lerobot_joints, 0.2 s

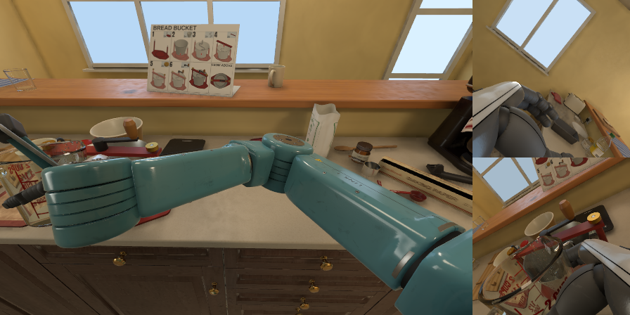R joints 91 6 -75 113 26 -93 164, 505 124 239, 46 82 -35, 78 -56 -28, 94, tips 13 -8 124, 20 103 125, 3 99 126. L joints 70 77 -30 133 22 -97 149, 509 443 380, 99 -1 -15, 0 -100 1, 50, tips 15 -14 124, 24 -79 125, 6 -79 125. Torso joints 281. Base. Head -27 35. Camera 158 -40 454, 73 -37 -57, -45 -89 0
{"right_j1.pos": 91.0, "right_j2.pos": 6.1, "right_j3.pos": -75.0, "right_j4.pos": 113.3, "right_j5.pos": 25.6, "right_j6.pos": -92.9, "right_j7.pos": 164.4, "right_grip.pos": 98, "right_thumb_x.pos": 13.2, "right_thumb_y.pos": -7.8, "right_thumb_z.pos": 124.0, "right_index_x.pos": 20.5, "right_index_y.pos": 102.9, "right_index_z.pos": 124.7, "right_middle_x.pos": 3.3, "right_middle_y.pos": 98.7, "right_middle_z.pos": 126.4, "left_j1.pos": 69.7, "left_j2.pos": 76.6, "left_j3.pos": -30.5, "left_j4.pos": 133.1, "left_j5.pos": 22.0, "left_j6.pos": -97.0, "left_j7.pos": 148.8, "left_grip.pos": 52, "left_thumb_x.pos": 15.3, "left_thumb_y.pos": -14.5, "left_thumb_z.pos": 124.3, "left_index_x.pos": 23.6, "left_index_y.pos": -79.1, "left_index_z.pos": 125.1, "left_middle_x.pos": 6.4, "left_middle_y.pos": -79.2, "left_middle_z.pos": 125.1, "t1.pos": 280.9, "forward.pos": 0.0, "left.pos": 0.0, "turn_left.pos": 0.0, "pan.pos": -26.8, "tilt.pos": 34.5}

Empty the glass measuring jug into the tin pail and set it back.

{"right_j1.pos": 87.2, "right_j2.pos": 15.2, "right_j3.pos": -72.1, "right_j4.pos": 125.7, "right_j5.pos": 23.9, "right_j6.pos": -96.0, "right_j7.pos": 160.5, "right_grip.pos": 82, "right_thumb_x.pos": 17.0, "right_thumb_y.pos": 33.3, "right_thumb_z.pos": 126.0, "right_index_x.pos": 20.1, "right_index_y.pos": 78.3, "right_index_z.pos": 128.5, "right_middle_x.pos": 4.5, "right_middle_y.pos": 80.8, "right_middle_z.pos": 125.6, "left_j1.pos": 69.8, "left_j2.pos": 76.5, "left_j3.pos": -30.5, "left_j4.pos": 133.1, "left_j5.pos": 22.0, "left_j6.pos": -97.2, "left_j7.pos": 148.7, "left_grip.pos": 52, "left_thumb_x.pos": 15.4, "left_thumb_y.pos": -14.7, "left_thumb_z.pos": 124.3, "left_index_x.pos": 23.6, "left_index_y.pos": -79.3, "left_index_z.pos": 125.1, "left_middle_x.pos": 6.3, "left_middle_y.pos": -79.2, "left_middle_z.pos": 125.1, "t1.pos": 280.3, "forward.pos": 0.1, "left.pos": 0.2, "turn_left.pos": 0.0, "pan.pos": -26.7, "tilt.pos": 34.6}
